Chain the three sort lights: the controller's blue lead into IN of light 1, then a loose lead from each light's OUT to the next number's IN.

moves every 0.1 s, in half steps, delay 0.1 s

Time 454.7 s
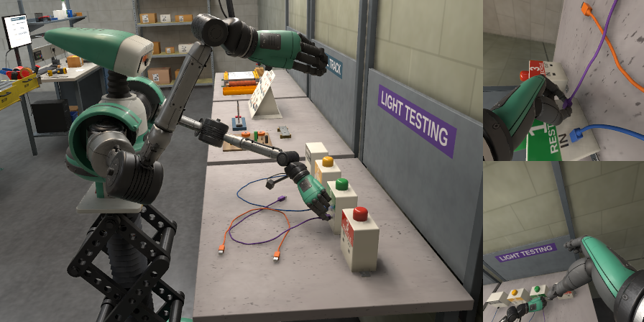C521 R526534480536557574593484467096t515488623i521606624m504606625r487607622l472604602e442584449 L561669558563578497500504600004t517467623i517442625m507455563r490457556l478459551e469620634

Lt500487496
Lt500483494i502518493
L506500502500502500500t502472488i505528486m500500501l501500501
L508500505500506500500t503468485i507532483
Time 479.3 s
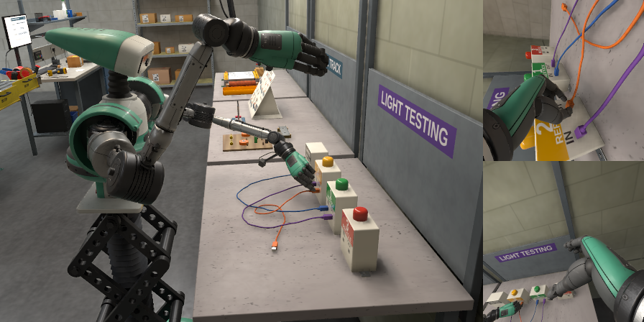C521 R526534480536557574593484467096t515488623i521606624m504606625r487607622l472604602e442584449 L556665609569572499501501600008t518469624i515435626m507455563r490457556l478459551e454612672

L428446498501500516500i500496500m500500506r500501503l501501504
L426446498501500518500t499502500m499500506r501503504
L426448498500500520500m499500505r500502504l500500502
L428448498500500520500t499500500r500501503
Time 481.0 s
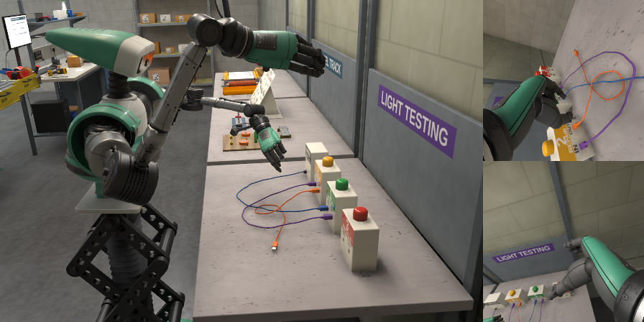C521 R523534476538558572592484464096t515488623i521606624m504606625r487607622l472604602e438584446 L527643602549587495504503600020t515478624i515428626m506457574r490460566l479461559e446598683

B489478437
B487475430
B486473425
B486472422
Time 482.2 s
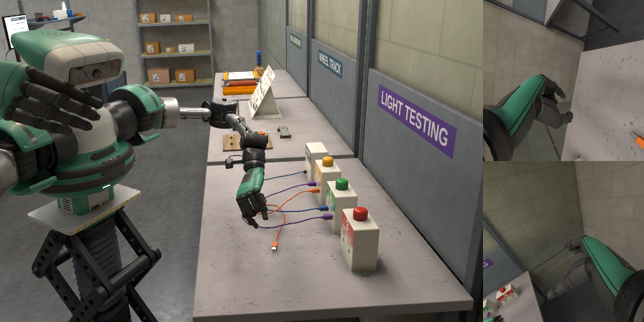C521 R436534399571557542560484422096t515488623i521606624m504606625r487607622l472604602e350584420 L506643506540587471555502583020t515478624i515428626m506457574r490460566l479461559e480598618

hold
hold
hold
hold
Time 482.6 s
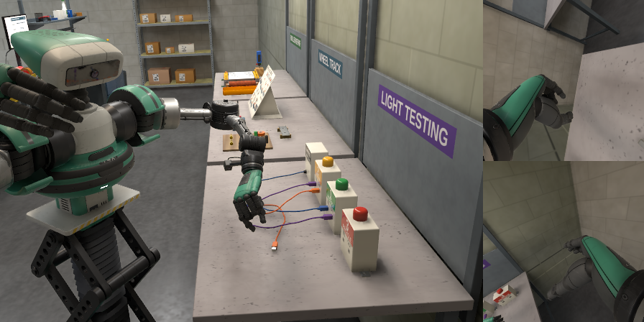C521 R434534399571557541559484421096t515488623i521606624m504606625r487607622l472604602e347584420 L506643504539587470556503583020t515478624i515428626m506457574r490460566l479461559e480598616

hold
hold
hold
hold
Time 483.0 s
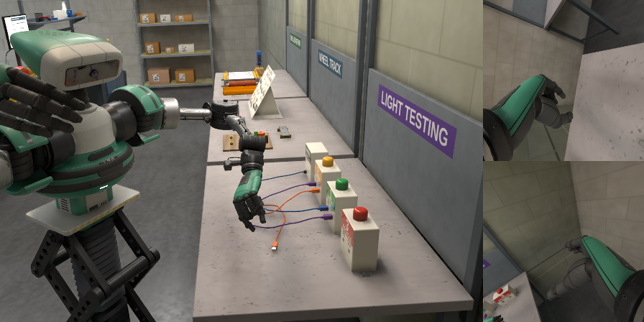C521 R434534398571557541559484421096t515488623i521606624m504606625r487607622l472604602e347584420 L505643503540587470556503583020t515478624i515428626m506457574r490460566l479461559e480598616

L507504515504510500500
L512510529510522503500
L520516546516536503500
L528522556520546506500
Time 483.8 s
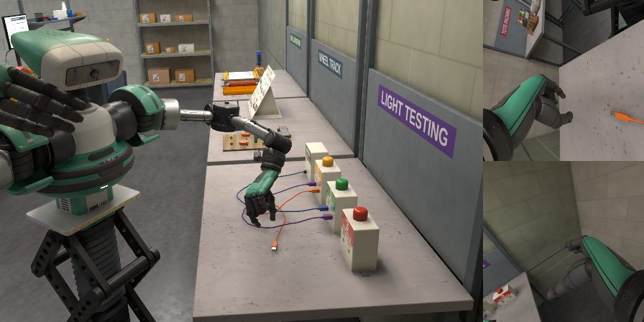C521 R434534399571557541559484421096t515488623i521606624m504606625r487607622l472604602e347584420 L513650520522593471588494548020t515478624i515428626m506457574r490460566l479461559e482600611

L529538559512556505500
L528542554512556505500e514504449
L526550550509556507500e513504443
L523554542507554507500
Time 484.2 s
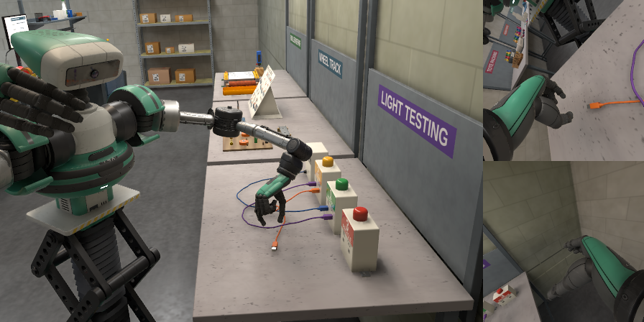C521 R434534399571557541559484421096t515488623i521606624m504606625r487607622l472604602e347584420 L517657531508596472599496515020t515478624i515428626m506457574r490460566l479461559e484601604

L516550529506544504500
L509544515504532504500
L506534506502518502500
L502524502
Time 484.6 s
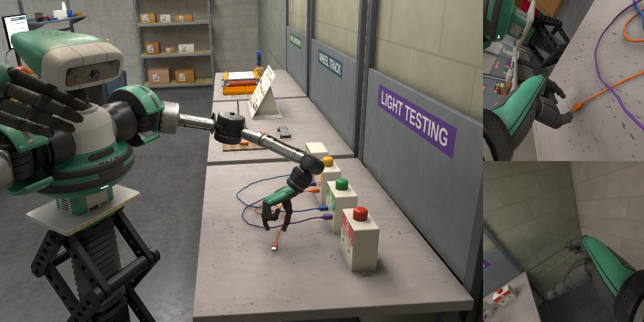C521 R434534399571557541559484421096t515488623i521606624m504606625r487607622l472604602e347584420 L520668537495596474599500483020t515478624i515428626m506457574r490460566l479461559e485604593

L500512500
L500506500
L500502500
L500502500
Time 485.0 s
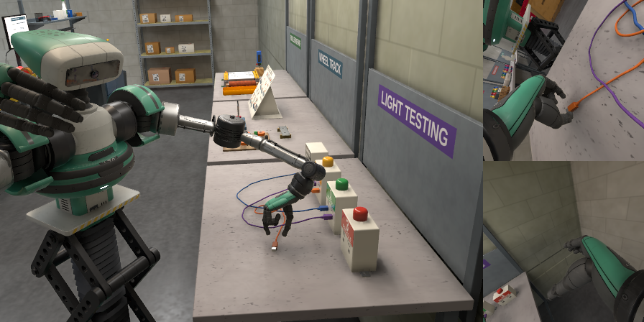C521 R434534399571557541559484421096t515488623i521606624m504606625r487607622l472604602e347584420 L520671538495597475598500480020t515478624i515428626m506457574r490460566l479461559e485605591

hold
hold
L496520494t500498500i500503500
L493540487t500496500i500505500
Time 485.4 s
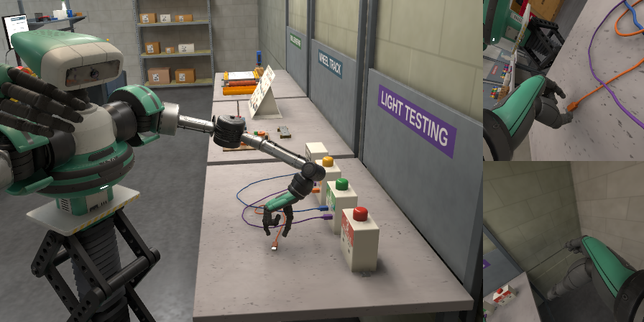C521 R434534399571557541559484421096t515488623i521606624m504606625r487607622l472604602e347584420 L520671537495597475598500480020t515478624i515428626m506457574r490460566l479461559e485605591

L493540487t500496500i500505500
L497524492500500498500t500496500i500506500
L500512498t500497500i500506500
L500506500t500497500i500506500
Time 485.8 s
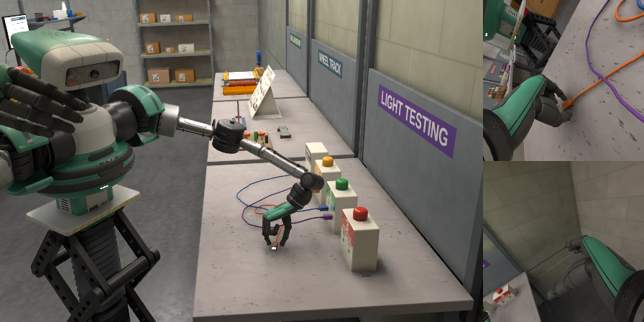C521 R434534398571557541559484421096t515488623i521606624m504606625r487607622l472604602e347584420 L519679535495597475598500480012t515473624i515435626m506456574r490460566l479461559e484608587

Lt499496500i500506500
Lt500496500i501506500
Lt500496500i501506500
Lt500499500i500504499
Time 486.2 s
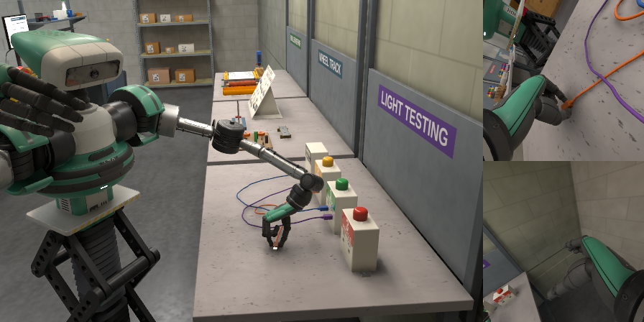C521 R434534399571557541559484421096t515488623i521606624m504606625r487607622l472604602e347584420 L519679535495597475598499480006t515469624i516441626m506456574r490460566l479461559e484609587

Lt501494498i501508497m500500498r500500499l500500499
Lt501488496i502512495m500500497r500500497l500500497
Lt501486496m500500497
Lt501486496i502512496m500500497r500500497l501500498
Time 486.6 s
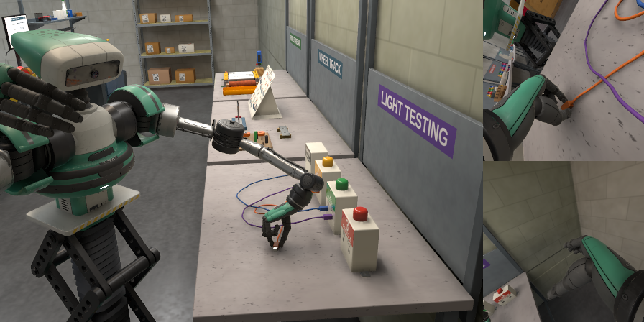C521 R434534399571557541559484421096t515488623i521606624m504606625r487607622l472604602e347584420 L519679535495597475598499480004t515469624i516443625m506456572r490460564l479460557e484609587

L498500500500498500500t501489497i502511496m500500497r500500497l501499498
L498500502498490502500t501491498i501509497m500500497r500500497l501499498
L498500504492480501500t501493499i501507498m500500497r500500497l500500498
L498502506482468503500t501494498i501506498m500500497r500500497l500500498
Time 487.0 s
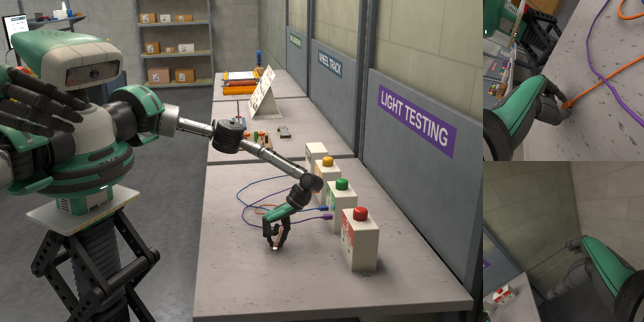C521 R434534398571557541559484421096t515488623i521606624m504606625r487607622l472604602e347584420 L519679535497596473599500487005t515469624i516443626m506456568r490460560l479460554e484609590

L495504508472460502500t501495499i501505499m500500497r500499498e485506583
L495506510464458499500i500504499m500500499
L495506508460460497500t502495499i500503499m500500501r499499501l500500501
L493508507458462495500t502495499
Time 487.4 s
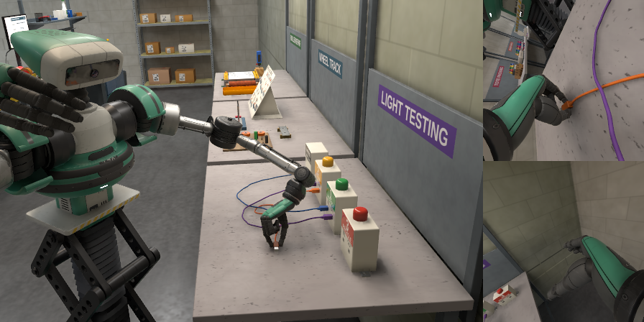C521 R434534399571557541559484421096t515488623i521606624m504606625r487607622l472604602e347584420 L519679536508588452599499515006t514470625i516443626m506456566r490459559l479460553e480611608

L494508506456464493500m500500502r500500502l500500502
L492508505457466489500
L492508505457468487500t502496499i500502499m500500502
L494508506465472487500r500500501
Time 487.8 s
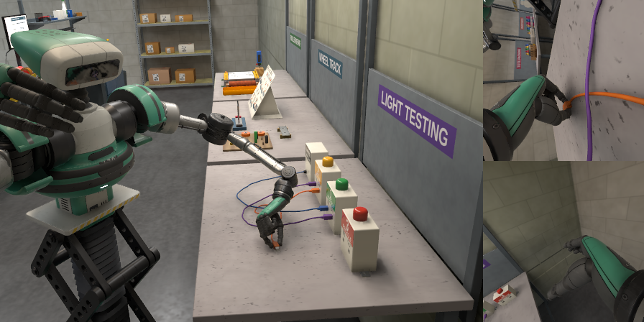C521 R434534399571557541559484421096t515488623i521606624m504606625r487607622l472604602e347584420 L518680537525572435593499536006t514470625i516443625m506456568r490459561l478460555e473612621

L496506504473480490500l501501501e467516535
L498504502485490493500
L500502500492496495500
hold
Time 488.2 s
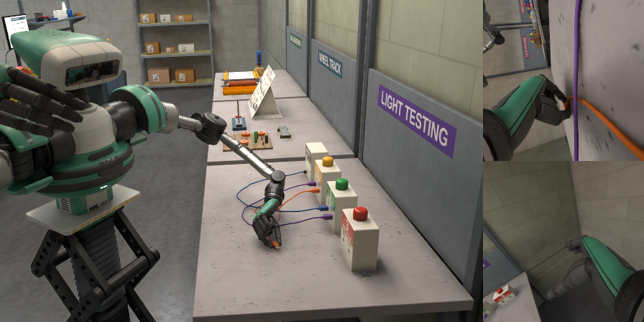C521 R434534399571557541559484421096t515488623i521606624m504606625r487607622l472604602e347584420 L518680537538559429588500547006t515470624i516442625m506456569r490459562l479460556e467614629

Lr500500501
hold
hold
L500486500502496502500t502492498i501507498e494504506
L504470498504492504500t502486496i502512496m500500499r499499498l500499499e491498511
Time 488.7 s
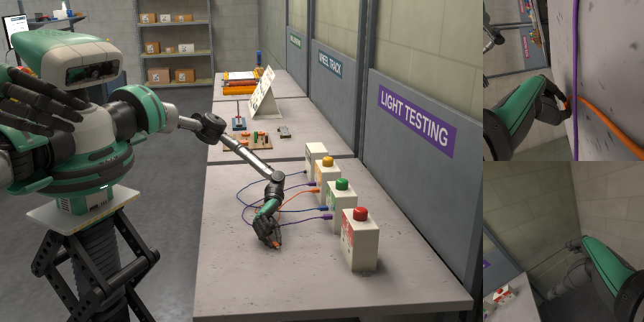C521 R434534399571557541559484421096t515488623i521606624m504606625r487607622l472604602e347584420 L518680537539558429588500547006t515470624i516442625m506456569r490459562l479461556e467614630

L512454495507478511500t502483495i503515495m500500497r500500497l500499498
L523446488513464517500r500500497
L536452481517454519500i502515495m500500497r500499497l500499498
L546464476515450517500m500500497r500499497l500499498
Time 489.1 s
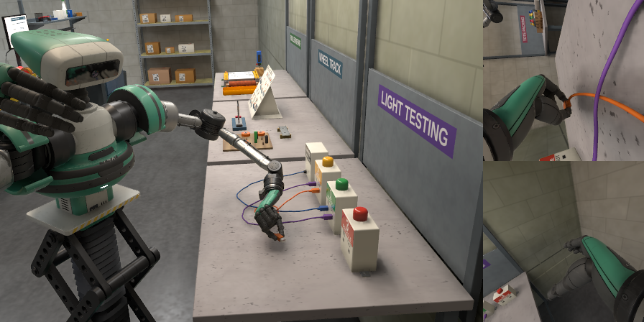C521 R434534399571557541559484421096t515488623i521606624m504606625r487607622l472604602e347584420 L522671536545566441577504563004t516468624i517442626m506456567r490459559l479460554e466611632

L553478470513448513500i502516494l500499498
L555490466511446509500
L551498462509448507500m500499498r499499499l500500499
L545502459508448503500
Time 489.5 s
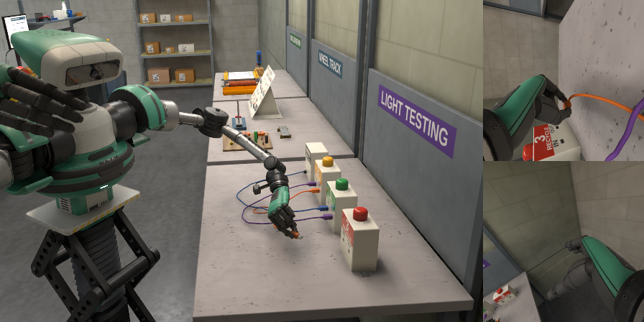C521 R434534399571557541559484421096t515488623i521606624m504606625r487607622l472604602e347584420 L534668530557575466549503587004t516468624i516443626m506456564r490458557l478458552e469608630

L543504461506450498500
L543504461504452494500
L549504468503452490500
L556504476501448488500
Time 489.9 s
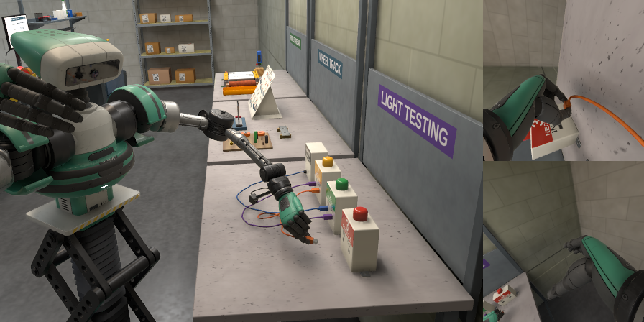C521 R434534399571557541559484421096t515488623i521606624m504606625r487607622l472604602e347584420 L543668523565575488518500598004t516468624i516443626m506455562r490457556l478459551e475608622

L557506489499452486500
L550506496499462488500
L538506501501476492500
L524504502
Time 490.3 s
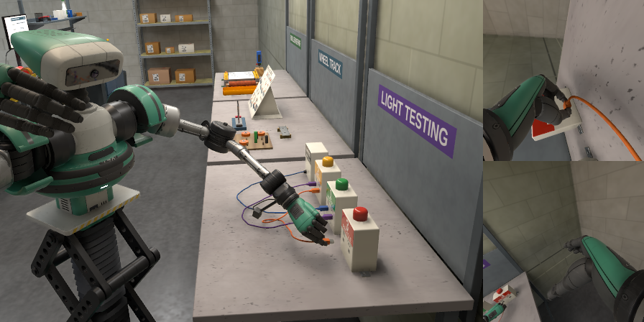C521 R434534399571557541559484421096t515488623i521606624m504606625r487607622l472604602e347584420 L553669521571570508489500599004t516468624i516443626m506455562r490457556l478459551e476617612

L514504503
L508500503500500498500
hold
hold
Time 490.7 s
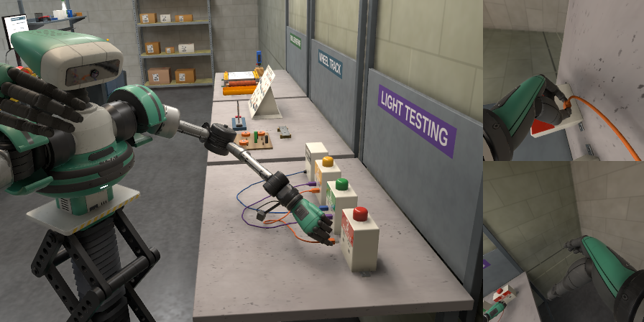C521 R434534399571557541559484421096t515488623i521606624m504606625r487607622l472604602e347584420 L556669521572569510487500599004t516468624i516443626m506455562r490457556l478459551e476618610

hold
L500500500
hold
L508498501498504498500
L518496503494508496500
L522496506492508495500
L518498503
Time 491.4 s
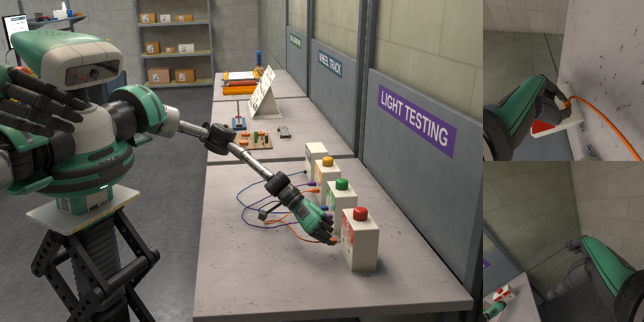C521 R434534399571557541559484421096t515488623i521606624m504606625r487607622l472604602e347584420 L558669521573568507490502599004t516468624i516443626m506455562r490457556l478459551e476618610

L514498501498504498500
L512498501
L512500505500504500500
L514500505500504500500
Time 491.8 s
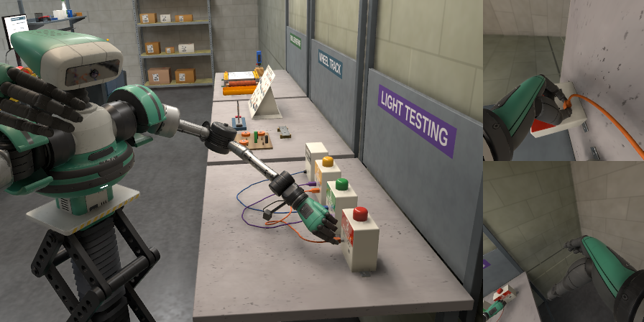C521 R434534399571557541559484421096t515488623i521606624m504606625r487607622l472604602e347584420 L561669522574567503493504600005t517468624i516443626m506455562r490457556l478459551e477616610

hold
L510502503
hold
hold
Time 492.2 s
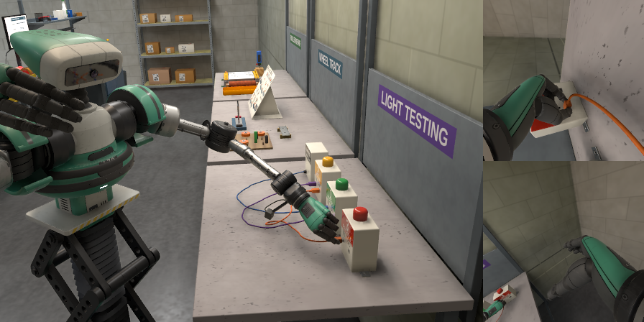C521 R434534399571557541559484421096t515488623i521606624m504606625r487607622l472604602e347584420 L562669522574567501495504600004t517468624i516443626m506455562r490457556l478459551e477616610

L508500503500500500500
L508500503500504500500t501475490i504523489m500501501
L510500505500506500500t502466484i506532482
L514500505500506500500t503465483i507533481
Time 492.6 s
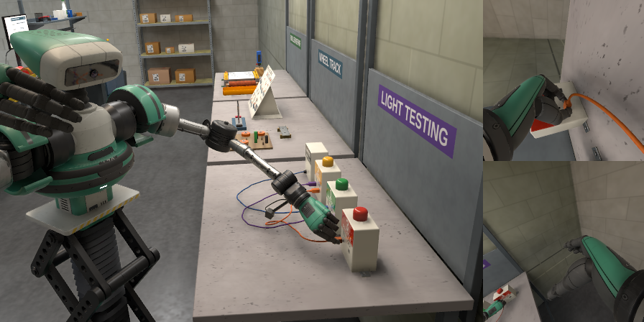C521 R434534399571557541559484421096t515488623i521606624m504606625r487607622l472604602e347584420 L562669522574567500496504600003t517468624i516443625m506455563r490457556l478459551e477615610

L519500508500506500500t502466484
L523500508m500499499
L529500510
L533502513
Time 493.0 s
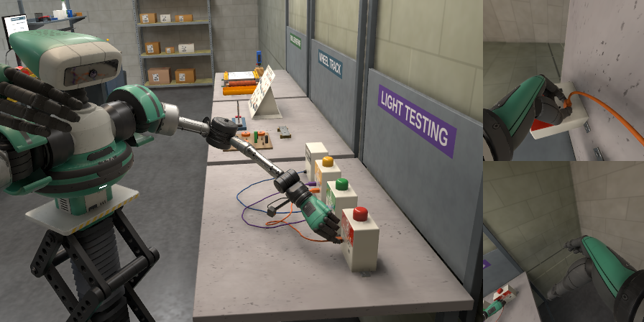C521 R433534399571557541559483421096t515488623i521606624m504606625r487607622l472604602e347584420 L562668522574567497500505600003t518467624i516443625m506455563r490457556l478459551e478613610

L537500513
hold
hold
hold
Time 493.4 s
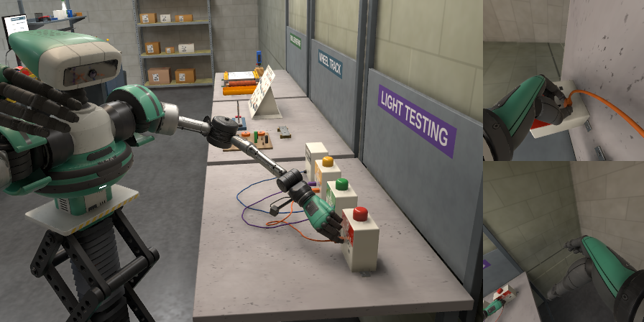C521 R433534398571557541558483421096t515488623i521606624m504606625r487607622l472604602e347584420 L564668523574567497500504600003t520466623i516442625m506455563r490457556l478459551e479612609

L513502507t500470487i507532483r500499499
L506502504500494498500t499475489i506528486
L502502502500492498500t499478491i505525488
L498502500t498480493i504523490
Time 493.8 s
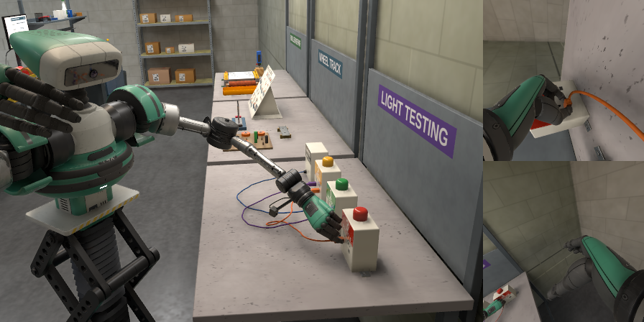C521 R434534398571557541559484421096t515488623i521606624m504606625r487607622l472604602e347584420 L564668523574567499498504600003t519467624i516442626m506455563r490457556l478459551e478613610

L498500502500496500500t499482494i504521491
Lt499483494i503520492
Li502519492
L500500502t500484495i503518493
Lt500488496i502514495
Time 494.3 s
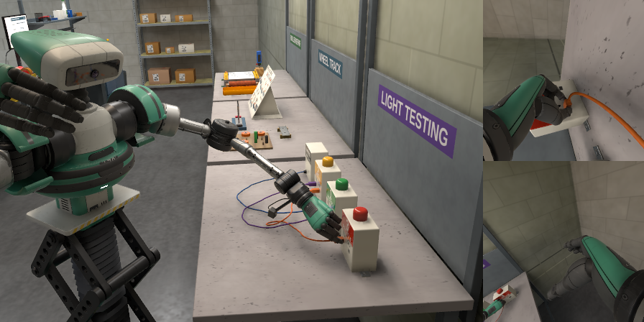C521 R434534398571557541559484421096t515488623i521606624m504606625r487607622l472604602e347584420 L564668523574567500496504600004t518467624i516442626m506455562r490457556l478459551e478614610

Lt500496499i501505499
L502500502t500501500i500499500
Lt500501500
L500496500t500502500i500499500
L488486499t500503500i500499500
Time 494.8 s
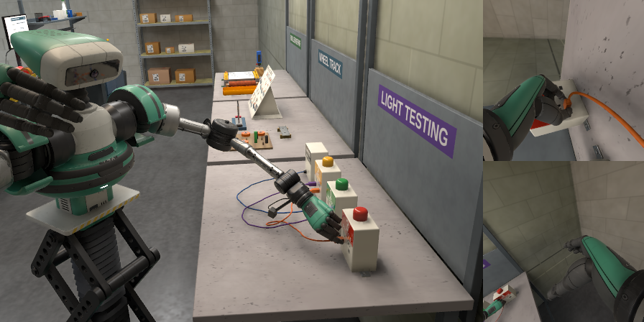C521 R434534399571557541559484421096t515488623i521606624m504606625r487607622l472604602e347584420 L564668523574567500496504600007t518469624i516439626m506455562r490457556l478459551e478614610

L472472500t499506500i499494499m500500502r500501501l500501501
L450458500500500506500t498509500i499489499m500503504r500500503l500501504e495480534
L436448499499500510500t498506500m500501504r500501504l500501503
L428444496501500516500i500495500m500501507r500503505l501501505
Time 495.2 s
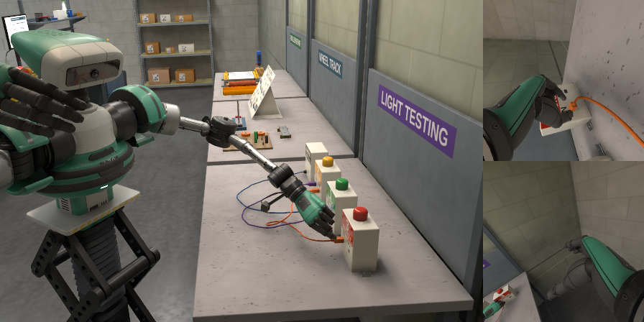C521 R434534399571557541559484421096t515488623i521606624m504606625r487607622l472604602e347584420 L557662523573569500496505600017t516476624i515431625m507457565r490457558l478460554e477612614

L424448496501500518500m500500506r500502505l501501504
L426446496500500520500m500500506r500501505l501501504
L428446496500500520500m500500502r500500502
L438452497499500518500m500500502r500500502
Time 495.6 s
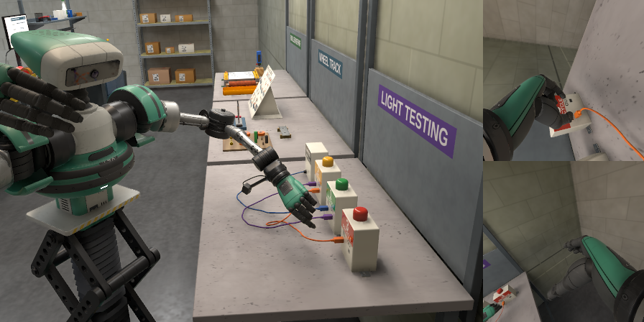C521 R434534399571557541559484421096t515488623i521606624m504606625r487607622l472604602e347584420 L541651522564577500496504600020t515478624i515428625m507457573r490460564l479461559e476607621

L452460498499500514500
L468470499499500512500
L480480498
L490490499
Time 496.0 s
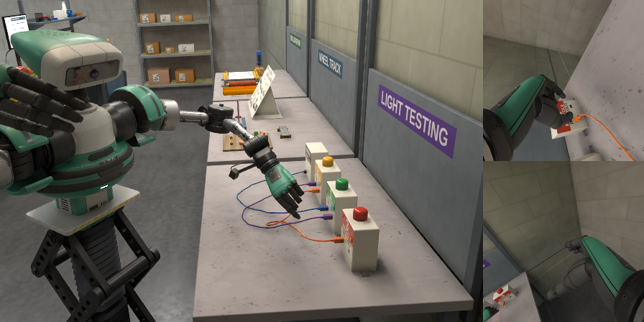C521 R434534399571557541559484421096t515488623i521606624m504606625r487607622l472604602e347584420 L532644521556583499495504600020t515478624i515428625m507457574r490460566l479461559e475603624

L496496500502500502500
hold
hold
hold
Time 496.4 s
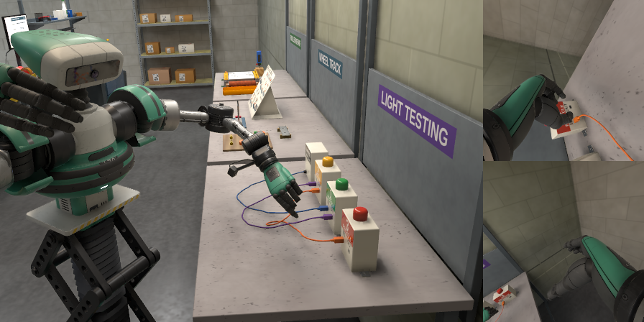C521 R434534399571557541559484421096t515488623i521606624m504606625r487607622l472604602e347584420 L531644521555583500495504600020t515478624i515428625m507457574r490460566l479461559e475603623

hold
hold
hold
hold
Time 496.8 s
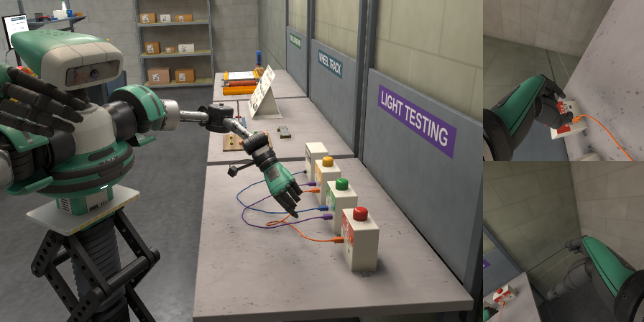C521 R434534399571557541559484421096t515488623i521606624m504606625r487607622l472604602e347584420 L531644521555583500495504600020t515478624i515428625m507457574r490460566l479461559e475603623

hold
hold
hold
hold
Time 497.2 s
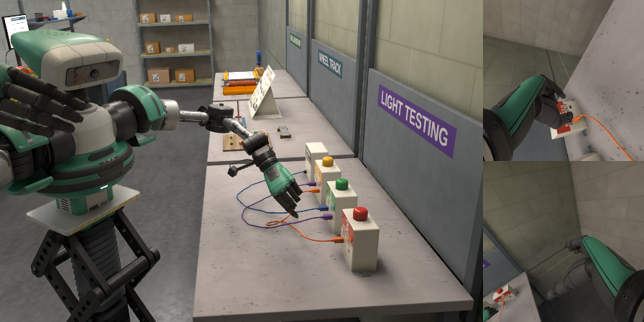C521 R434534399571557541559484421096t515488623i521606624m504606625r487607622l472604602e347584420 L531644521555583500495504600020t515478624i515428625m507457574r490460566l479461559e475603623

done
